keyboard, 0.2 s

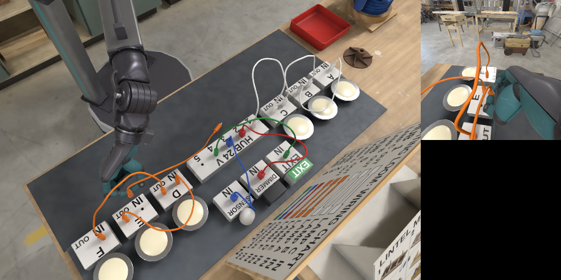R -177 672 227, 33 82 -47, -88 8 -47, 0, tips 18 38 104, 19 59 103, 7 32 71, -8 29 67, -17 29 62. Base. Camera 769, 1 87 49, 100 -1 0

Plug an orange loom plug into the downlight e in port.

> d13 f14 s13 k1 e3 l4
